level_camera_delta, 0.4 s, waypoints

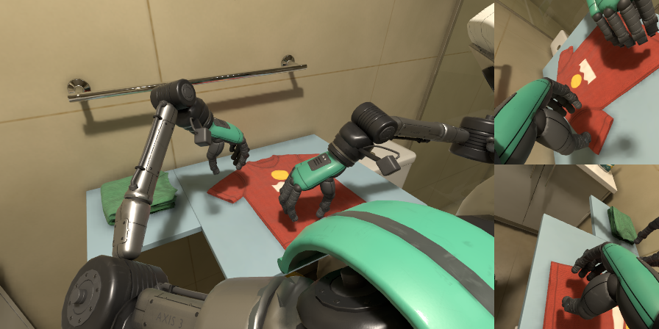R 124 399 436, 0 100 0, -100 0 -9, 40, tips 15 19 125, 21 74 125, 4 74 125, -12 75 122, -28 77 109. L -48 356 552, -8 98 17, -89 1 -45, 40, tips 15 -19 125, 21 -74 125, 4 -74 126, -12 -75 122, -27 -77 109. Base. Camera 467, 0 54 84, 100 0 0

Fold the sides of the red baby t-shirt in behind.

R503516497500499501501t500500500i500500500m500500500r500500500l500500500 L543543621509502502501t500500500i500500500m500501499r500499500l500499500 B500500500
